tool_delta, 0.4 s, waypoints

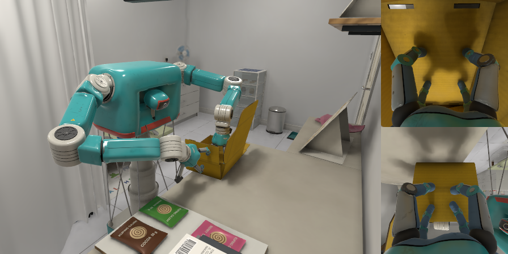R 38 432 826, 43 54 73, -42 -60 68, 42, tips 0 -32 122, 23 0 120, 0 23 121, -40 0 125. L 147 512 990, 0 100 0, 97 0 25, 89, tips 0 51 123, 51 0 123, 0 -52 123, -51 0 123. Base. Camera 1327, 1 34 94, 100 -2 0

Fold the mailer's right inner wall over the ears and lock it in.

R476523531519519500549t500482502i528500502m500530502r490500498 L500499510501500500499t500500500i497500501m500501499r494500501 B500500500
